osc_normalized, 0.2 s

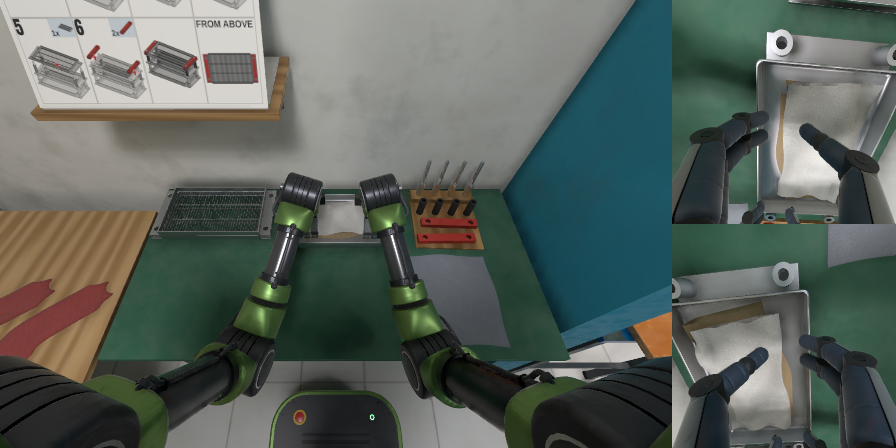R 593 -95 868, 0 -1 -100, -100 1 0, 33, tips 0 -26 146, 12 24 147, -12 24 147. L 595 68 869, 1 -1 -100, 100 -1 1, 33, tips 0 26 145, 12 -24 146, -12 -24 147. Base. Head 0 55. Camera 106 0 1573, 57 0 -82, 0 -100 0

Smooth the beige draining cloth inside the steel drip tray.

[0.000, 0.000, 0.002, 0.000, 0.000, 0.000, 0.47, 0.000, 0.000, 0.000, 0.000, 0.000, 0.000, 0.000, 0.000, 0.000, 0.000, 0.000, 0.000, 0.000, 0.000, 0.000, 0.47, 0.000, 0.000, 0.000, 0.000, 0.000, 0.000, 0.000, 0.000, 0.000, 0.000, 0.000, 0.000, 0.000, 0.000]
